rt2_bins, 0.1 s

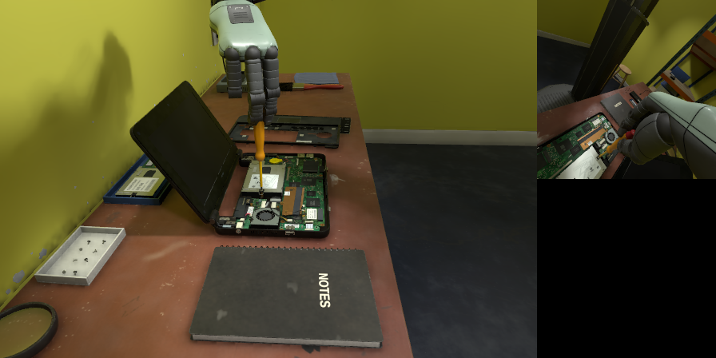R 275 475 161, -7 -1 -100, -93 -36 7, 4, tips 20 45 148, 31 66 150, 7 69 149, -14 52 67. Camera -289 379 359, 86 13 -49, 13 -99 -4

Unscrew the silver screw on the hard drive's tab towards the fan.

0 128 128 130 128 128 128 255 128 128 128 128 128 128 128 128 128 128 128 128
